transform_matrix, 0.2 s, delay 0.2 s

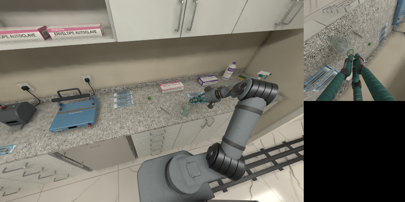R 498 -304 194, 52 45 -73, -31 89 33, 10. Camera 18 149 792, 67 -17 -72, -24 -97 0
matrix: -0.795 -0.311 0.520 0.498 -0.056 0.892 0.448 -0.304 -0.603 0.327 -0.727 0.194; gripper: 0.010

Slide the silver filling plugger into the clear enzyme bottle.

matrix: -0.797 -0.310 0.519 0.498 -0.057 0.893 0.447 -0.304 -0.602 0.326 -0.729 0.191; gripper: 0.024
